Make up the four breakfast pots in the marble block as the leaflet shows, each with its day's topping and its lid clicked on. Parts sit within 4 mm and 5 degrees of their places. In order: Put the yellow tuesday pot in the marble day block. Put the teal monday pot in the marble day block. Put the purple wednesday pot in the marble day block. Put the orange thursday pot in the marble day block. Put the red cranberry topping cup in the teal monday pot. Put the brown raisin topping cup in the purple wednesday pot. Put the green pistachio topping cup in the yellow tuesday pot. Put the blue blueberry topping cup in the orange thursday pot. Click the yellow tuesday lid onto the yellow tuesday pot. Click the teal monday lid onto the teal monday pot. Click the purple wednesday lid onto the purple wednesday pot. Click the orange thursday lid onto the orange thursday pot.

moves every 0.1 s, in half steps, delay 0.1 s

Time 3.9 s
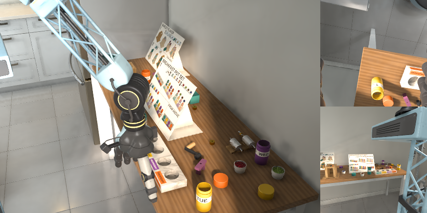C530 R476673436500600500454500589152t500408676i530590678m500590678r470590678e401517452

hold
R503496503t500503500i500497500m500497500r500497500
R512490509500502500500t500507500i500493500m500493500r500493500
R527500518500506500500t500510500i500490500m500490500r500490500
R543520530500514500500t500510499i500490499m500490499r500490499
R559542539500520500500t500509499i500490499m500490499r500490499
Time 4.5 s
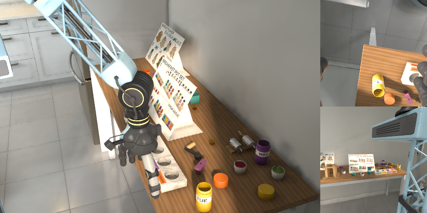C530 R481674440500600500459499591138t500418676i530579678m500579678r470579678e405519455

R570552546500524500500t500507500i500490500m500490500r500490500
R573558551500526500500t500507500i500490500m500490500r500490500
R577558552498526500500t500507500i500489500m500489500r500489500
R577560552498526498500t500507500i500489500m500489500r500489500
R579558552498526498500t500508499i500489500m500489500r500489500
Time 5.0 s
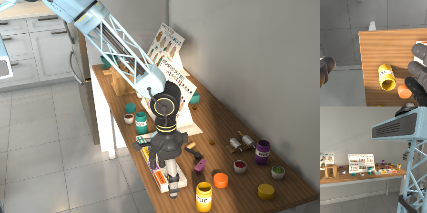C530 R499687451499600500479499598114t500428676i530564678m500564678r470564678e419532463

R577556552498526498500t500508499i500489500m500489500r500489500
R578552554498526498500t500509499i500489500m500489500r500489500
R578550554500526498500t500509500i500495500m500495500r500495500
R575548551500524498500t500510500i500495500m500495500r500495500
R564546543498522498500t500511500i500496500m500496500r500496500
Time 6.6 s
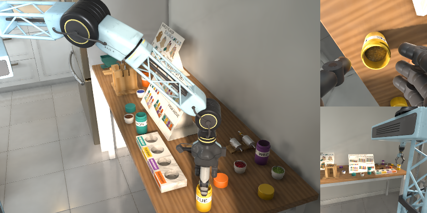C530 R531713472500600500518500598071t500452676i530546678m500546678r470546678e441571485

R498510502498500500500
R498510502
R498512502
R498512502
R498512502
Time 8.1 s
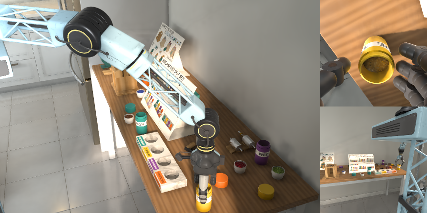C530 R530722473500600500518500598071t500451676i530546678m500546678r470546678e442578486

R500512500t500509500i500491500m500491500r500491500
R500510500t500511500i500489500m500489500r500489500
R498506500t500511500i500489500m500501500r500489500
R498502500t500501500i500501500m500501500r500501500
Rt500504498i500501499m500497499r500501499
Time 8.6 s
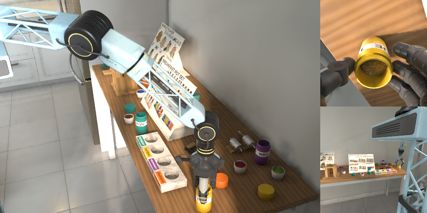C530 R530725473500600500518500598054t500461676i530535678m500539678r470535678e442581486

Rt500509497i500499499m500491498r500499499
R500498500t500510497m500491498
R500482500t500513497i500493499m500487498r500493499
R499464504i500494499m500486498r500494499
R493450513500504500500t500512498i500495499m500485498r500495499
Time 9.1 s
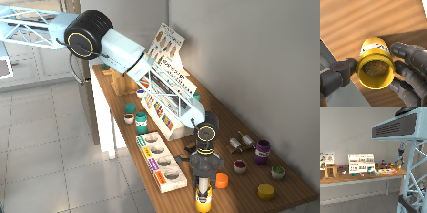C530 R530724473500600500518500598052t500465675i530532677m500540678r470532677e442580486

R484446527500508500500t500512498i500496500m500483498r500496500
R472452551500516500500m500482497r500496500
R459460573500526502500t500513497i500497500m500481497
R453468586502532502500
R449474591502534502500
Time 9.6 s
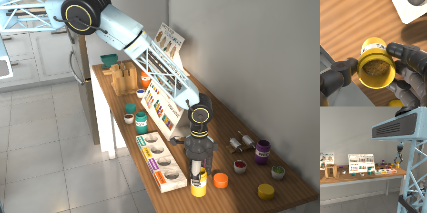C530 R524712483501600499530501595052t500465675i530527677m500540679r470528677e442560491

R447480591500534502500
R449484593500532502500
R449488595502532500500
R449490593502532500500
R449490591500532502500
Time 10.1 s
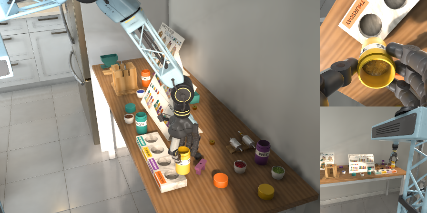C530 R509707510501600500561500580052t500465675i530527677m500540679r470527677e442541513

R449488591500532502500t500514497m500481496r500497499
R449484593500534502500
R447480591502534502500
R452480588502530500500
R456484580500528500500
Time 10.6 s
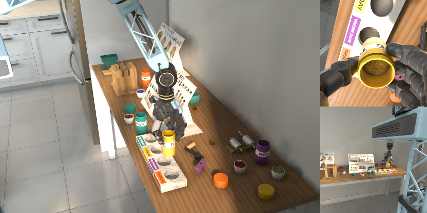C530 R497703532500600500581500559052t500465676i530527677m500540679r470527677e441533530

R460490571500524502500
R467496558500520502500
R477504540500516502500
R487512524500510500500
R494512509
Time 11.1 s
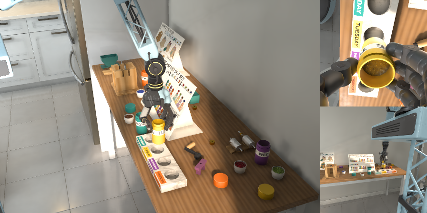C530 R487702550500600499591500541052t500465676i530527677m500540679r470527677e437528546

R500504502502502500500
R500498500
hold
hold
hold
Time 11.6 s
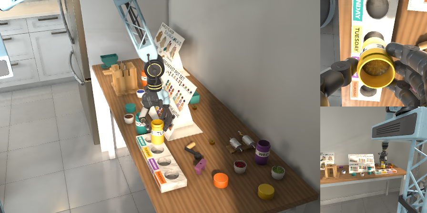C530 R486703551500600500592500538052t500465676i530527677m500540679r470527677e438529547

R496520499500500498500
R492542500503500497500
R494550501503500497500
R498544500
R500532500
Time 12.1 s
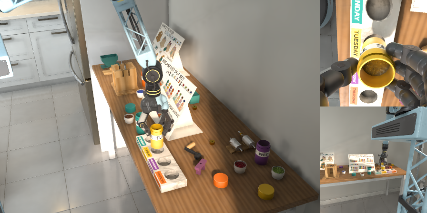C530 R485710551501600501592498538051t500465676i530527677m500540679r470527677e440534545

R498526500
R500526500
R498528500
R500524500
R500520500
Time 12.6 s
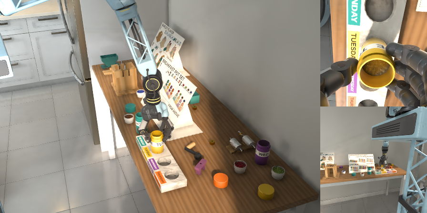C530 R485720551502600501592498538051t500465676i530527677m500540679r470527677e443543545

R500512500
hold
hold
hold
Rt500510498m500485497r500498500
R500500500500502500500t500503499i500499500m500495499r500499500
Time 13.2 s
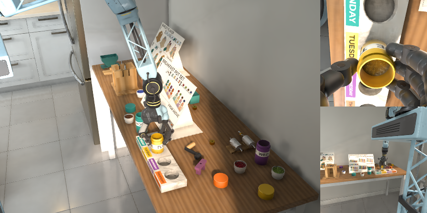C530 R485722551502600501592498538052t500465676i530527677m500540679r470527677e444544545

Rt500499500i500501500m500501500r500501500
hold
Rt500499500i500502500m500501500r500501500
Rr500501500
Rt500497500i500504500m500503500r500504500
Rt500493500i500509500m500506499r500511500
Rt500489500i500514501m500509499r500515501
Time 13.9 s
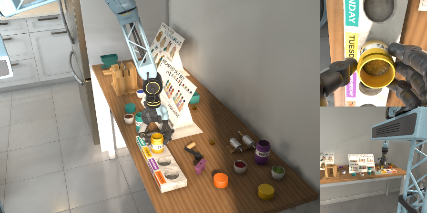C530 R485722551502600501593498538058t500462676i530530677m500544679r470530677e444544546

Ri500513501m500507499r500513501
Ri500509501m500502500
R498498500t500499500i500503500m500498500r500502500
R498482500t500498500i500503500m500499500r500502500
R500464502m500499500r500502500
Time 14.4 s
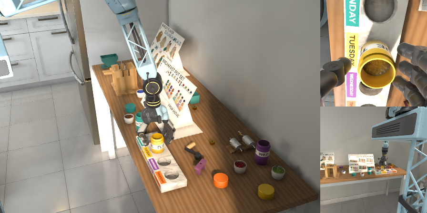C530 R485722551502600501593498538073t500453676i530544678m500550678r470544678e444544546

R497452512m500499500
R489452524m500498500
R479460551m500497500
R469470577
R463482594498498502500
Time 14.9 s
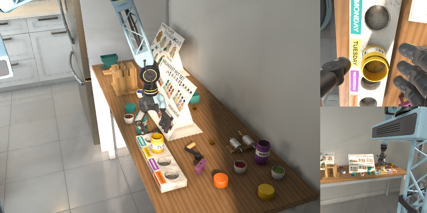C530 R482710559502600502593498538072t500452676i530546678m500548678r470546678e439534550

R462488600
R459498602
R460504600500500502500
R461506596
R464504590
